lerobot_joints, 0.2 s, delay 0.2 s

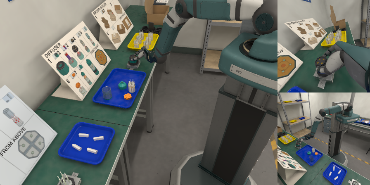R joints 104 92 66 -45 71, -79 -709 62, 39 -78 -49, -89 -45 1, 23, tips 15 20 124, 15 72 125, 7 44 63. Torso joints 833. Base. Camera 746 114 758, -55 -53 -65, -66 75 -5
{"j1.pos": 104.0, "j2.pos": 92.4, "j3.pos": 65.7, "j4.pos": -45.4, "j5.pos": 70.8, "grip.pos": 24, "thumb_x.pos": 15.2, "thumb_y.pos": 20.1, "thumb_z.pos": 124.5, "index_x.pos": 15.2, "index_y.pos": 72.3, "index_z.pos": 125.0, "middle_x.pos": 6.7, "middle_y.pos": 44.5, "middle_z.pos": 63.2, "t1.pos": 832.9, "forward.pos": 0.0, "left.pos": 0.0, "turn_left.pos": 0.0}

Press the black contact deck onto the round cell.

{"j1.pos": 104.0, "j2.pos": 92.8, "j3.pos": 65.1, "j4.pos": -45.3, "j5.pos": 70.9, "grip.pos": 10, "thumb_x.pos": 15.6, "thumb_y.pos": 39.4, "thumb_z.pos": 119.6, "index_x.pos": 17.1, "index_y.pos": 54.6, "index_z.pos": 121.1, "middle_x.pos": 6.7, "middle_y.pos": 44.5, "middle_z.pos": 64.2, "t1.pos": 832.9, "forward.pos": -0.1, "left.pos": 0.0, "turn_left.pos": 0.0}
